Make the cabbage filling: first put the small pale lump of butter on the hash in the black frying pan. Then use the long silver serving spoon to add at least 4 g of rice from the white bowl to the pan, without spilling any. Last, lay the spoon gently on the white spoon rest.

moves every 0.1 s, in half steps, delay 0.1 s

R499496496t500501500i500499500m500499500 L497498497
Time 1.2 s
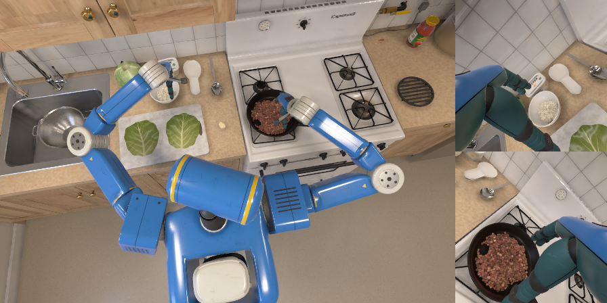C568 R548727379500600500485500599096t515488623i521606624m504606625e616698305 L438712405500600500515500401096t515512623i521394624m504394625e378695335

R497498497500498500500t500512501i500488501m500488500
R493500498500494500500t500512501i500486501
R485504501500486500500t500514501i500487500m500488500
R480508502500478500500t500512500i500490500m500488500 L499496498
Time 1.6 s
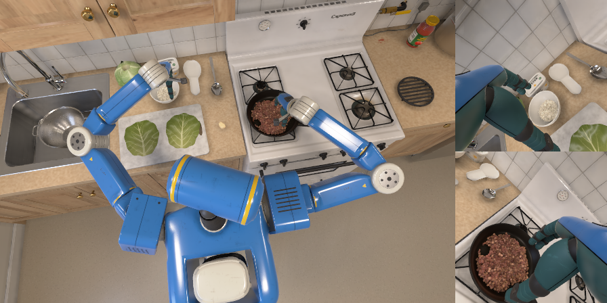C568 R547728379500600500480500598076t515501624i521591625m504594625e616698305 L438712405500600499515499401096t515512623i521394624m504394625e378695335

R474512504502470499500t500506500i500497500m500498500
R468516504502464499500t501518499i500489500m500494499
R466518505500462500500t500505500i500496500m500498500
R464516505500460500500t501517498i500488499m500491499
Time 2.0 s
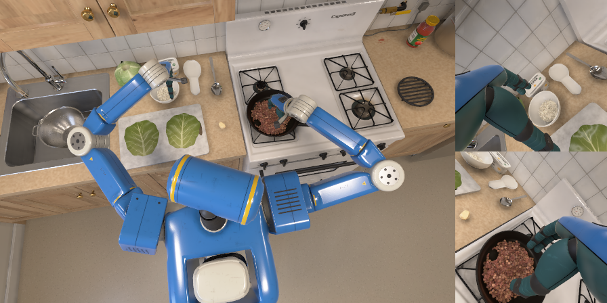C568 R541731381501600500458500591052t516516624i521581625m504586625e615695306 L438712405500600499515500401096t515512623i521394624m504394625e378695335

R464516505501460502500t499493500i500504500m500498500
R464518505501460502500i500505500
R464518506501462502500
R464518505500460500500t500496500
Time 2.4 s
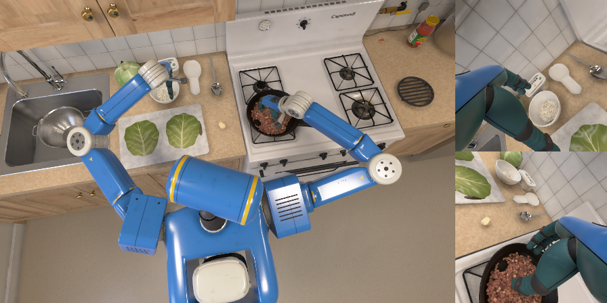C568 R534735382500600500435500576058t515510624i521584625m504584625e614699313 L438712405500600500515500401096t515512623i521394624m504394625e378695335

R466518505500460500500
R466518505500460500500
R464518506500462500500
R462518506500460500500
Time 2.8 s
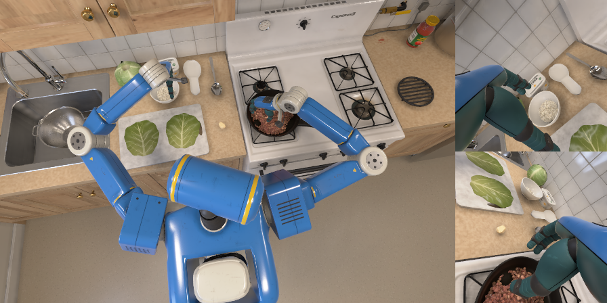C568 R527740384500600500416500554059t515510624i521584625m504584625e611710323 L438712405500600500515500401096t515512623i521394624m504394625e378695335

R464518505502462499500
R466518505502460499500
R466518505500460500500
R464518505500460500500
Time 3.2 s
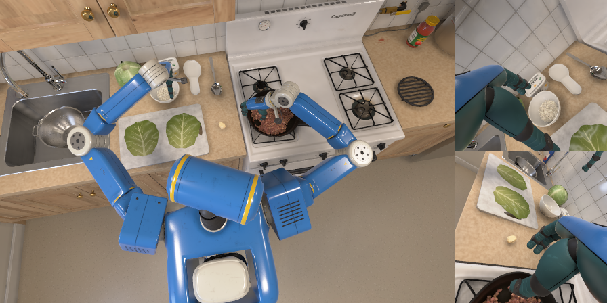C568 R520744386500600500404500529059t515510624i521584625m504584625e605719332 L438712405500600500515500401096t515512623i521394624m504394625e378695335

R464518505500462500500
R464516505500462500500
R465516507500462500500
R464518505500460500500
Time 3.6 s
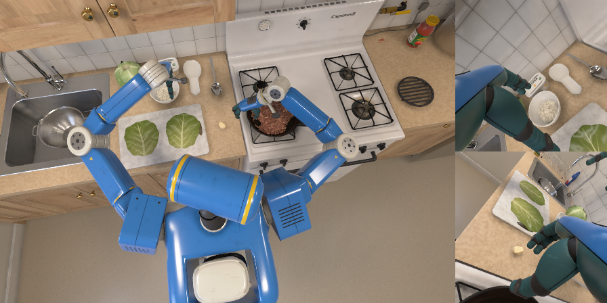C568 R513748387500600500400500502059t515510624i521584625m504584625e597725341 L438712405500600500515500401096t515512623i521394624m504394625e378695335

R466518505500460500500
R466518505500462500500
R465518507502462499500
R464518505502462499500
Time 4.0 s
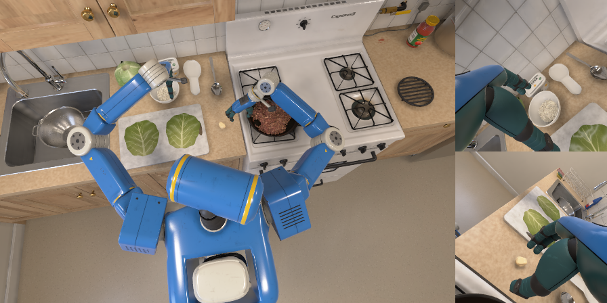C568 R506753389500600500403500474059t515510624i521584625m504584625e588729349 L438712405500600499515500401096t515512623i521394624m504394625e378695335

R464518505500460500500
R466518505500462500500
R464526505500466500500
R464534506502474499500
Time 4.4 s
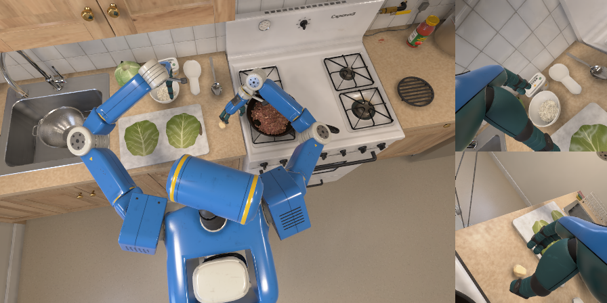C568 R499757391500600500414500449059t515510624i521584625m504584625e577732355 L438712405500600499515500401096t515512623i521394624m504394625e378695335

R463546508502482499500
R463556508500490500500
R464560505
R466558507
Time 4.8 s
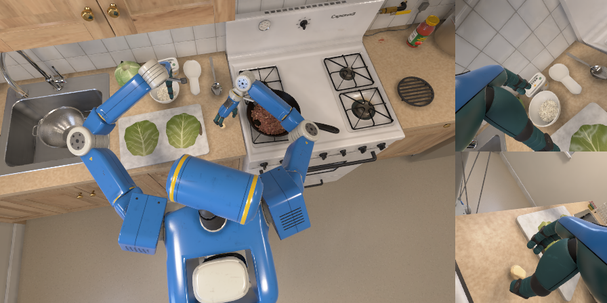C568 R492769393500600499419500442059t515510624i521584625m504584625e569737358 L438712405500600500515500401096t515512623i521394624m504394625e378695335

R474544504503500501500
R484528501
R491514499
hold
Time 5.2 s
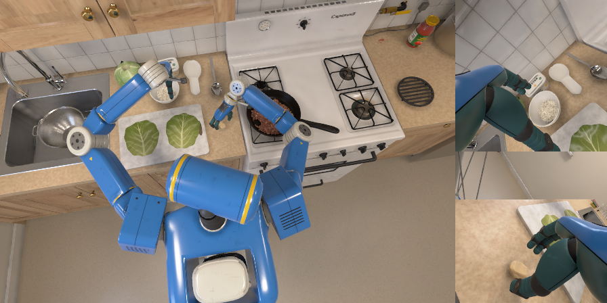C568 R488776394500600500419500442059t515510624i521584625m504584625e566740358 L438712405500600499515500401096t515512623i521394624m504394625e378695335

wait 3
R501496497
R501494497
R501494496
hold
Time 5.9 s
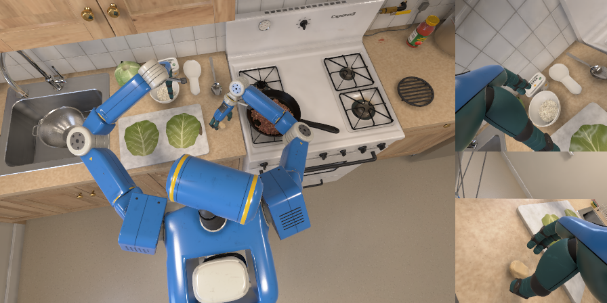C568 R488776393500600500419500442059t515510624i521584625m504584625e566740358 L438712405500600499515499401096t515512623i521394624m504394625e378695335

hold
Rt500502500i500499500m500499500
R500500500t500506500i500495500m500495500
R500504500
R498508501t500505500i500495500m500495500
R498510501t500504500i500495500m500495500
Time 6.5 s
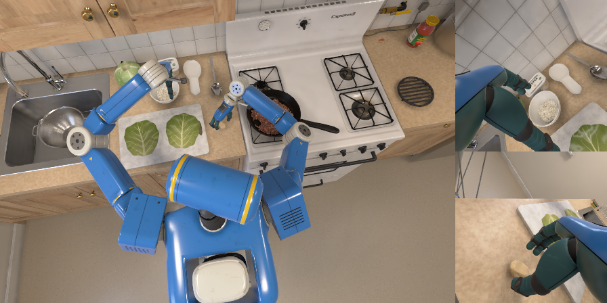C568 R488776394500600500419500442050t515515624i521580625m504580625e566740358 L438712405500600499515500401096t515512623i521394624m504394625e378695335

R498510501499500498500t500504500i500495500m500496500
R500508500t500502500i500498500m500499500
R498508501t501512498i500492499m500496499
R498508501t500502500i500498500m500499500
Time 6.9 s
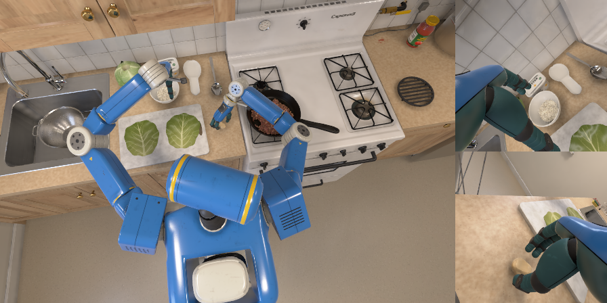C568 R487779394501600500419500442042t515519624i521575625m504576625e565741358 L438712405500600499515499401096t515512623i521394624m504394625e378695335

R499510498t500499500i500501500
R501510497
R501508497
R499506498e499496503
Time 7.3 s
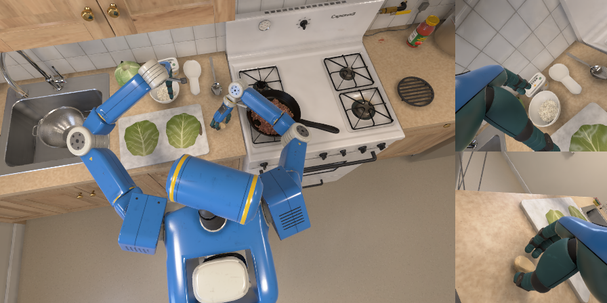C568 R487781394501600500419500442039t515520624i521574625m504574625e565742357 L438712405500600499515500401096t515512623i521394624m504394625e378695335

R499508498
R501508497
R501508497
R501498497
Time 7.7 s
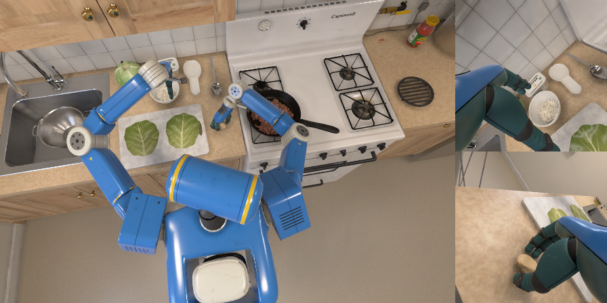C568 R487783394500600500419500442039t515520624i521574625m504574625e565742357 L438712405500600499515500401096t515512623i521394624m504394625e378695335

hold
Rt500499500
hold
hold
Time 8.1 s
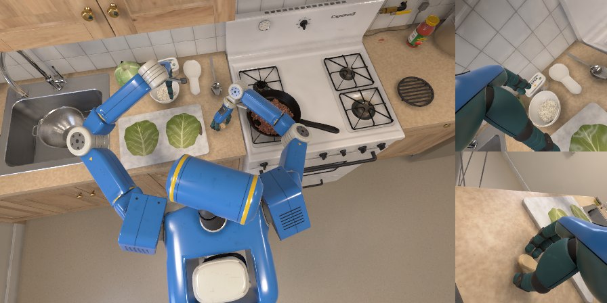C568 R487783394501600500419500442040t515519624i521574625m504574625e565742357 L438712405500600499515500401096t515512623i521394624m504394625e378695335

R499498498
Rt500501500
R499496498t500511500i500489500m500489500
R500494500501500502500
Rt500507500i500492500m500493500
Rt500504499i500498499m500500499
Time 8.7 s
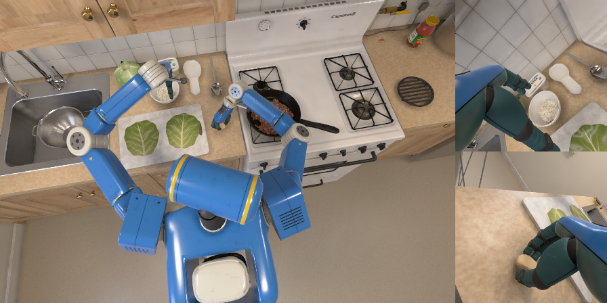C568 R487783394500600500419500442024t515526624i521566625m504566625e565742357 L438712405500600499515499401096t515512623i521394624m504394625e378695335

Rt501506499i500497499m500499499
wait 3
Rm500498500
Rt500504499
hold
hold
R499490496t500504499
R501480497
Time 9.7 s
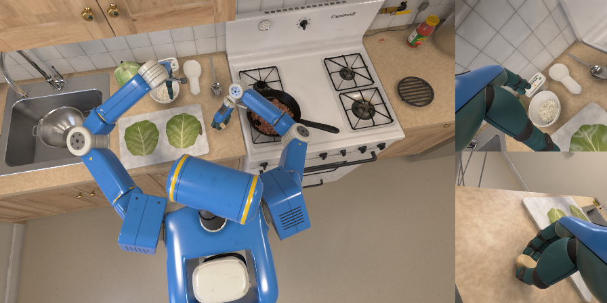C568 R487782394500600500419500442021t516529624i521565625m504566625e565741357 L438712405500600499515500401096t515512623i521394624m504394625e378695335

R504464499
R508450499
R521432499
R537422503
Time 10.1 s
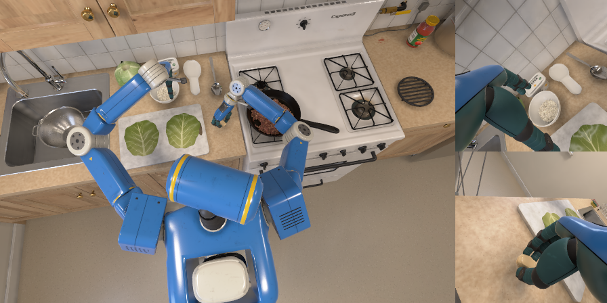C568 R489773395500600500419500442021t516529624i521565625m504566625e567738358 L438712405500600499515499401096t515512623i521394624m504394625e378695335

R556422505500502500500
R572430508499506498500
R589448509499510498500
R598466510500516500500
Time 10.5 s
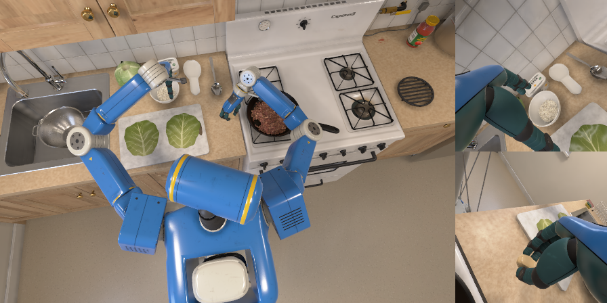C568 R503760397500600500417500445021t516529624i521565625m504566625e575731357 L438712405500600499515499401096t515512623i521394624m504394625e378695335

R609484513500522500500e569482461
R612496514498524501500e568482457
R609504513500524500500
R605508512500522500500
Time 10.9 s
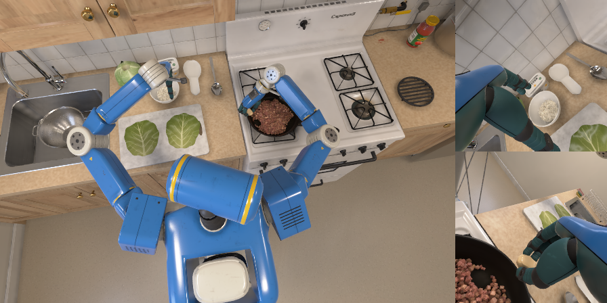C568 R525759400500600500409500459020t516530624i521564625m504565625e590728348 L438712405500600499515500401096t515512623i521394624m504394625e378695335

R592516512499518498500
R576528509499512498500
R554538505
R537542503
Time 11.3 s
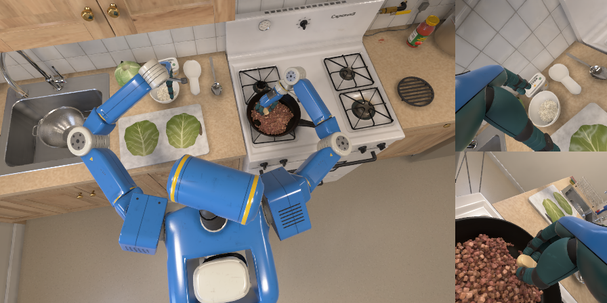C568 R541764402500600500405500467020t516530624i521564625m504565625e596728341 L438712405500600500515500401096t515512623i521394624m504394625e378695335

R520536502
R510528499
R503518497
R499510498500502500500
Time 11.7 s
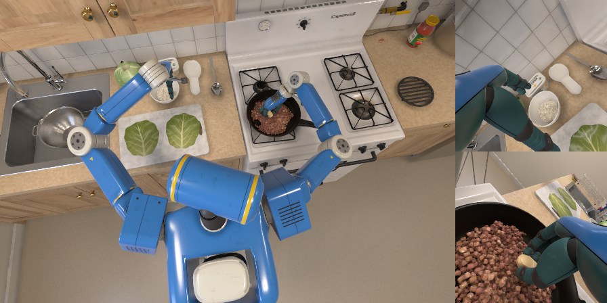C568 R544771402500600500406500467020t516530624i521564625m504565625e597731339 L438712405500600499515499401096t515512623i521394624m504394625e378695335

hold
hold
hold
hold
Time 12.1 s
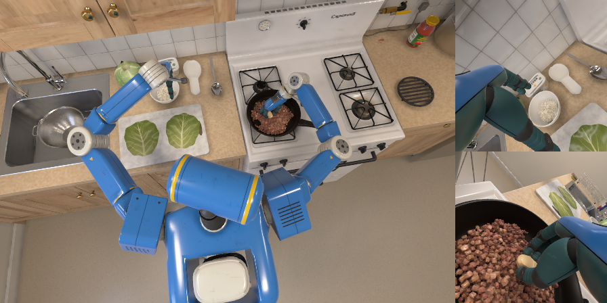C568 R544771403500600500405500468020t516530624i521564625m504565625e597731339 L438712405500600499515500401096t515512623i521394624m504394625e378695335

hold
R497496497
hold
hold
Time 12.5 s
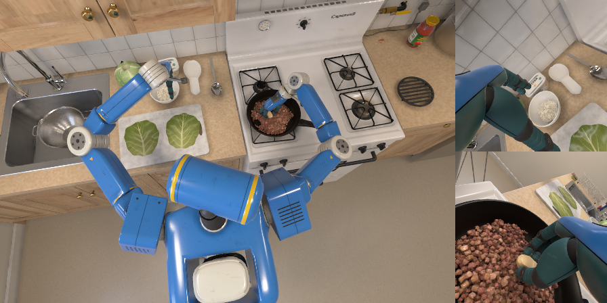C568 R544771403500600500405500468020t516530624i521564625m504565625e597731339 L438712405500600499515500401096t515512623i521394624m504394625e378695335

hold
hold
hold
hold
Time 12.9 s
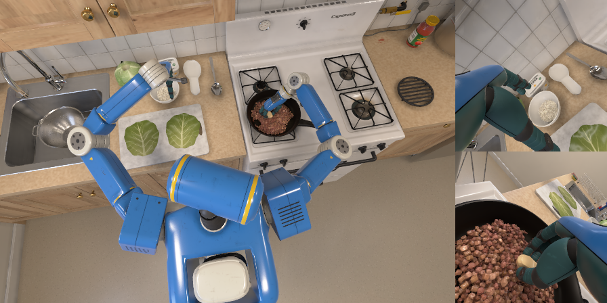C568 R544771403500600500405500468020t516530624i521564625m504565625e597731339 L438712405500600499515500401096t515512623i521394624m504394625e378695335

hold
hold
hold
hold
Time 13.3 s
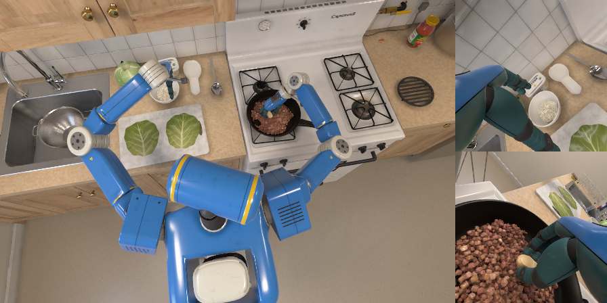C568 R544771403500600500405500468020t516530624i521564625m504565625e597731339 L438712405500600499515500401096t515512623i521394624m504394625e378695335

hold
hold
hold
hold
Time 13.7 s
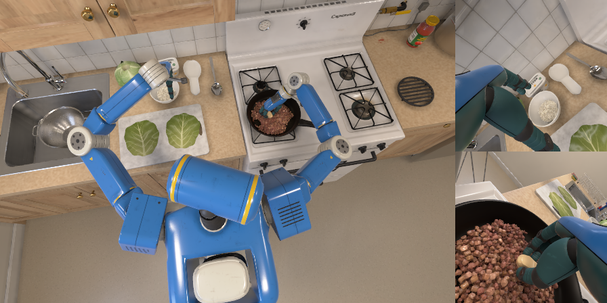C568 R544771403500600500405500468020t516530624i521564625m504565625e597731339 L438712405500600499515500401096t515512623i521394624m504394625e378695335

hold
hold
Rt500498500i500502500m500502500
Rt500493500i500507500m500506500
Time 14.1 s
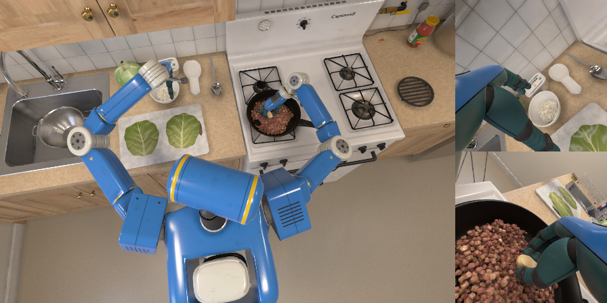C568 R544771403500600500405500468021t516529624i521565625m504566625e597731339 L438712405500600499515500401096t515512623i521394624m504394625e378695335

Rt500491500i500509500m500508500
hold
hold
hold
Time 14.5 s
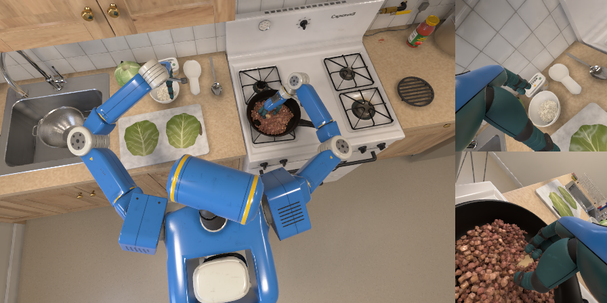C568 R544771403500600500405500468038t515521624i521573625m504574625e597731339 L438712405500600499515500401096t515512623i521394624m504394625e378695335

hold
hold
hold
hold
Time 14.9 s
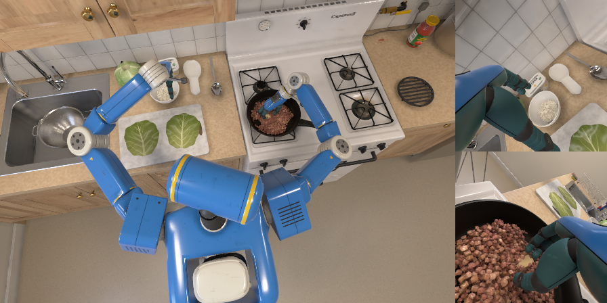C568 R544771403500600500405500468038t515520624i521574625m504574625e597731339 L438712405500600499515500401096t515512623i521394624m504394625e378695335

R497494497
R497490497
R499482498
R499470498
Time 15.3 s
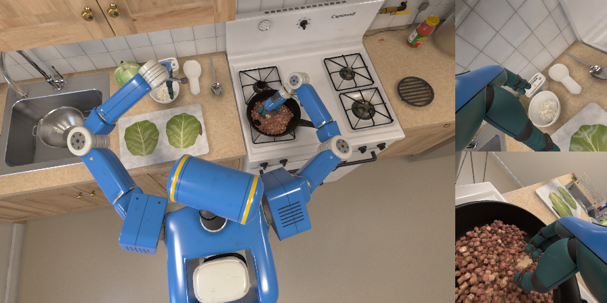C568 R544770402500600500405500468038t515520624i521574625m504574625e597731339 L438712405500600499515499401096t515512623i521394624m504394625e378695335

R499454496
R497438497
R497422497
R497414497e498464513
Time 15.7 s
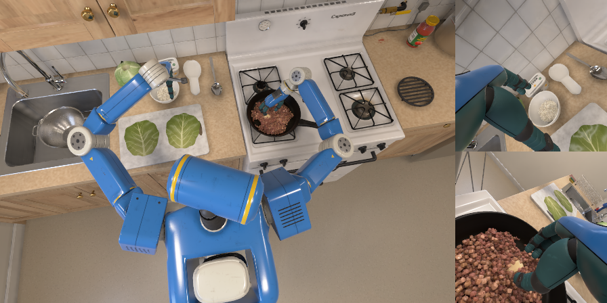C568 R544757402500600500405500468038t515520624i521574625m504574625e597726341 L438712405500600499515499401096t515512623i521394624m504394625e378695335

R499416496e498462513
R499430496e496466514
R499450498e495480510
R499468498
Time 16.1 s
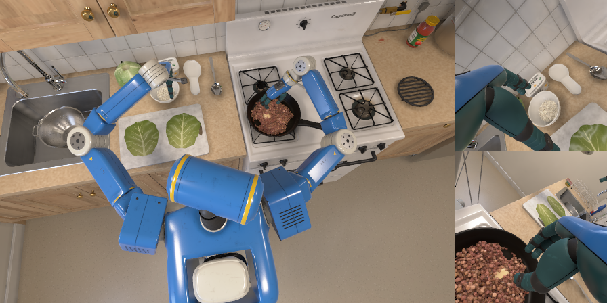C568 R544745402500600500405500468038t515520624i521574625m504574625e597720343 L438712405500600499515500401096t515512623i521394624m504394625e378695335

hold
hold
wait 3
R497498497
hold
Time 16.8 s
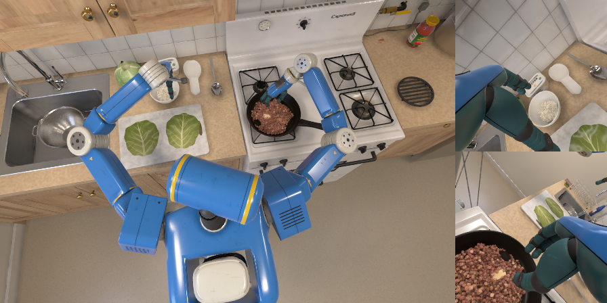C568 R544744402500600500405500468038t515520624i521574625m504574625e597719343 L438712405500600499515499401096t515512623i521394624m504394625e378695335

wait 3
R499492496
R499484496e497488503 Le498496501
R499476498e497480503 L499500496
R497472497e497474503 Le496488499
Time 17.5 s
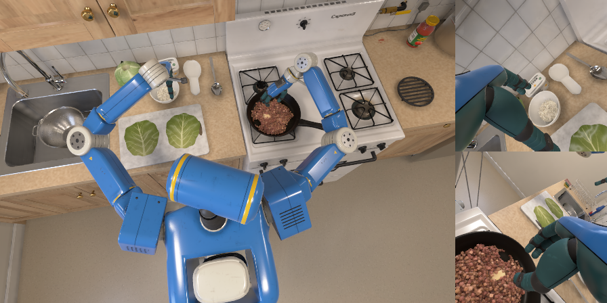C568 R544741402500600500405500468038t515520624i521574625m504574625e597717343 L438711405500600500515500401096t515512623i521394624m504394625e378694335

R497470497e497472503 L497502497e495488497
R497462497e497464503 Le495482497
R499458498e499460503 Le495482497
R499454498e497460503 Le495482497
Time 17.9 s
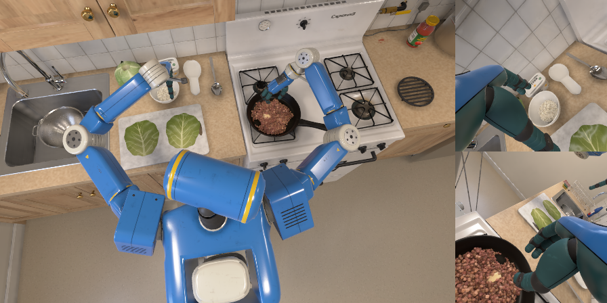C568 R544735402500600500405500468038t515520624i521574625m504574625e597710343 L438712405500600500515500401096t515512623i521394624m504394625e377691335

R499452496e497458503 Le495482497
R497450497e497454503 Le495478497
R499452496e499454503 Le494478496
R499454496e497460503 Le495482497
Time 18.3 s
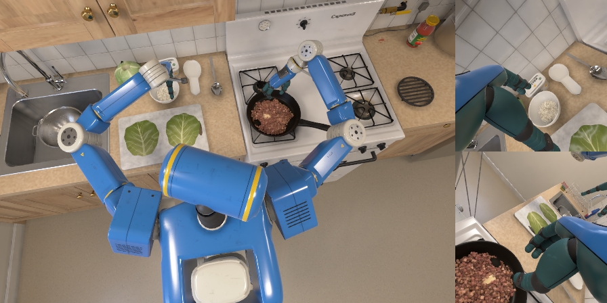C568 R544725402500600500405500468038t515520624i521574625m504574625e597701343 L438712405500600499515499401096t515512623i521394624m504394625e375686334

R499456496e497460503 Le497480497
R497458499e497460503 Le497480497
R497464499e497464503 Le497482497
R497468497e497472503 L497496497e499486498
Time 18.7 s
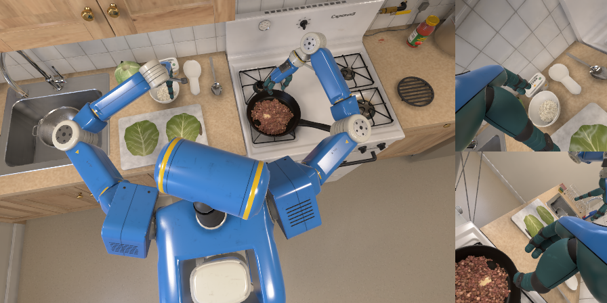C568 R544718402500600500405500468038t515520624i521574625m504574625e597693343 L438712405500600500515500401096t515512623i521394624m504394625e374682333

R499472496e497478503 Le499488498
R499480496e497486503
R499486498e497490503
hold
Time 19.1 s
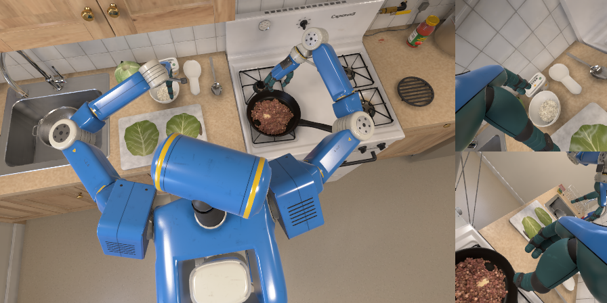C568 R544714402500600500405500468038t515520624i521574625m504574625e597689343 L438712405500600499515500401096t515512623i521394624m504394625e374680333

hold
hold
R497496497 B500500498
B499501491
B498503479
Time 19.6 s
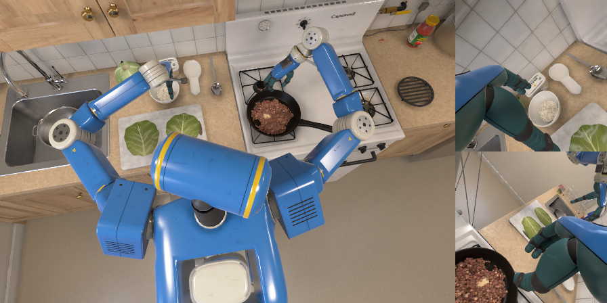C568 R545714402500600500405500469038t515520624i521574625m504574625e598689342 L439712405500600499515499401096t515512623i521394624m504394625e375680334

B497505467
B496506455
B495507444
B494509435
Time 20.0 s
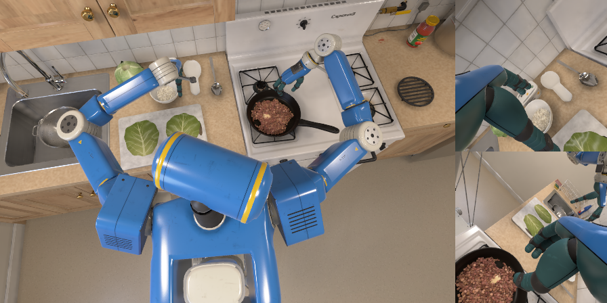C568 R558714393500600500402500479038t515520624i521574625m504574625e605689325 L452712408500600499504499400096t515512623i521394624m504394625e383680345

B494510429
B494511424
B493511421
B493511420
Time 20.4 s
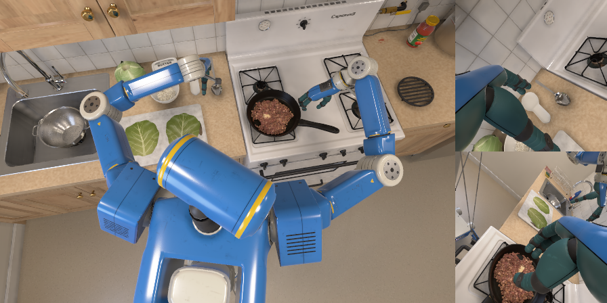C568 R581714372500600500400500500038t515520624i521574625m504574625e612689295 L481712408500600499483499401096t515512623i521394624m504394625e400680362

B493510423
B494510426
B494509432
B495508441
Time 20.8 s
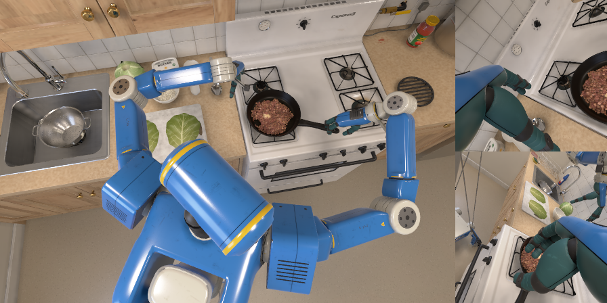C568 R599714345500600500402500522038t515520624i521574625m504574625e613689264 L510712402499600500462499408096t515512623i521394624m504394625e420680375

B496507451
B497505462
B497504474
B498502487
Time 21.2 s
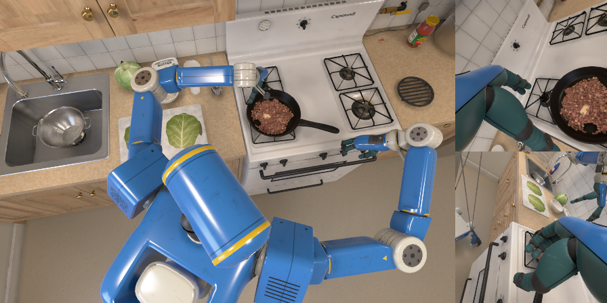C568 R607714327500600500406500535038t515520624i521574625m504574625e610689247 L526712396499600500450499414096t515512623i521394624m504394625e432680381

B500502491
B500503483
R498498499 B499506468
B499510454
